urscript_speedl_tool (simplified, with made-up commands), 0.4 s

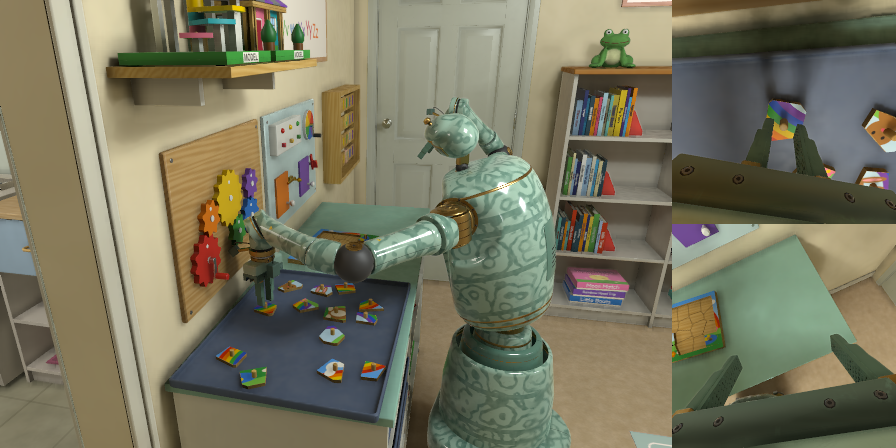R 345 388 1862, -51 83 24, 43 0 91, 110. L -201 643 1166, 0 100 -2, 52 1 85, 26. Base. Camera 686, 0 34 94, 100 1 0

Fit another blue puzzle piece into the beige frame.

right: speedl(in_tool([0.000, 0.000, 0.000, 0.00, 0.00, 0.00]), a=5)
right: rq_move(0)
left: speedl(in_tool([0.001, 0.001, 0.030, 0.00, 0.00, 0.00]), a=5)
left: rq_move(195)
set_base([0.000, 0.000, 0.000])
